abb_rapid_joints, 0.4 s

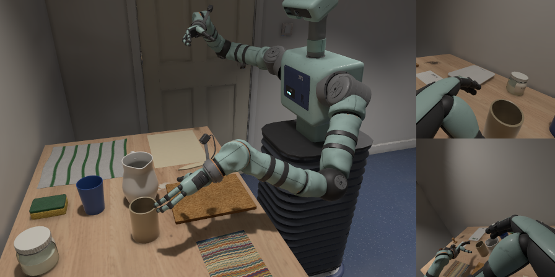R joints 63 76 -19 113 134 -56 80, 436 -123 429, -24 91 -32, 97 26 0, 81, tips 13 -10 103, 18 89 104, 3 90 105. L joints 34 42 -3 93 41 -67 109, 654 360 135, 67 -49 -57, -59 -81 0, 81, tips 13 23 96, 18 -101 97, 3 -102 98. Torso joints 265. Camera 730 1022 624, -24 -86 -45, -96 27 0
T_ROB_R: MoveAbsJ [63.4,75.8,-19.3,113.3,133.9,-55.7,79.9], vmax, fine, tool0;
T_ROB_R: g_MoveTo 80.6;
T_ROB_R: Set_thumb [12.6,-10.3,103.3];
T_ROB_R: Set_index [17.8,89.0,104.3];
T_ROB_R: Set_middle [3.4,89.6,105.3];
T_ROB_L: MoveAbsJ [33.5,41.9,-3.2,93.1,40.8,-66.7,109.1], vmax, fine, tool0;
T_ROB_L: g_MoveTo 80.6;
T_ROB_L: Set_thumb [12.6,22.6,96.3];
T_ROB_L: Set_index [17.8,-101.4,96.9];
T_ROB_L: Set_middle [3.1,-101.7,97.9];
Set_torso [264.8];

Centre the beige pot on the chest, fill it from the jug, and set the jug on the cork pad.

T_ROB_R: MoveAbsJ [63.5,75.8,-19.4,113.3,133.9,-55.8,79.9], vmax, fine, tool0;
T_ROB_L: MoveAbsJ [27.6,23.0,-4.2,104.0,7.6,-65.8,128.2], vmax, fine, tool0;
T_ROB_L: Set_thumb [12.5,22.7,96.1];
T_ROB_L: Set_index [17.8,-101.9,96.2];
T_ROB_L: Set_middle [3.1,-101.7,97.8];
